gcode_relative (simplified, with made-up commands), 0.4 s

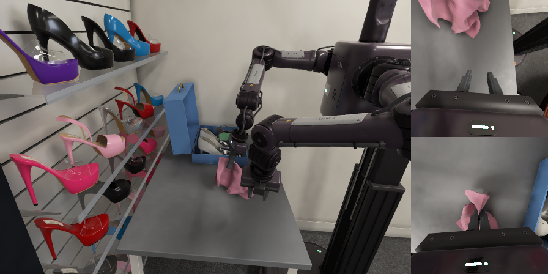R 476 33 110, 24 8 -97, 33 -94 0, 3. L 366 253 141, -3 -38 -93, -100 8 0, 36. Base. Camera 436 890 629, 15 -90 -42, -98 -18 2

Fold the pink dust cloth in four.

T1 G91 G1 X50.3 Y10.3 Z-43.8 A1.3 B-3.3 C-1.0 S4.2
